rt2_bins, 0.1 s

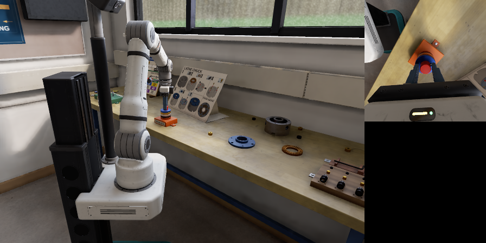R 149 472 960, 0 0 -100, 3 100 0, 32. Base. Camera 244 -782 1357, 0 93 -36, 100 0 1

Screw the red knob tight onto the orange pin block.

0 128 128 128 128 128 90 214 128 128 128
